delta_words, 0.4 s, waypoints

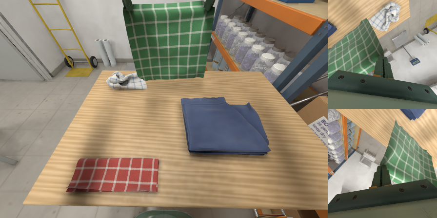R 137 76 478, -1 83 56, -67 41 -62, 2. L -109 78 481, 1 84 55, -67 -40 62, 2. Base. Head 0 50. Camera 1251, 0 77 64, 100 0 0

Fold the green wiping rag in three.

R right 1 up 1 tipaway 0 close 1 L up 1 tipaway 0 close 2 B492526500
